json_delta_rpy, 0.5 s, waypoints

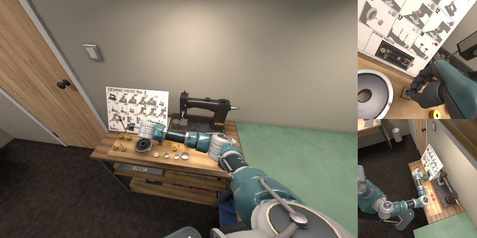R 590 -76 62, 0 0 -100, 77 -63 -1, 5, tips 15 36 124, 23 54 125, 6 58 126, -10 40 60, -21 40 54. Base. Head -21 44. Camera 131 -32 653, 68 -25 -69, -35 -94 0

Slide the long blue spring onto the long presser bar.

{"arm": {"position": {"x": 21.0, "y": -29.3, "z": 80.0}, "rotation": {"roll": 0.6, "pitch": -0.6, "yaw": -0.4}, "grip": 0.00, "thumb": {"thumb_x": -0.1, "thumb_y": 5.6, "thumb_z": -1.7}, "index": {"index_x": -0.5, "index_y": -2.4, "index_z": -1.1}, "middle": {"middle_x": -0.2, "middle_y": -3.3, "middle_z": -1.9}, "ring": {"ring_x": -0.1, "ring_y": 0.0, "ring_z": 0.0}, "little": {"little_x": 0.4, "little_y": 0.0, "little_z": 0.1}}, "base": {"forward": -0.1, "left": 0.0, "turn_left": 0.0}}
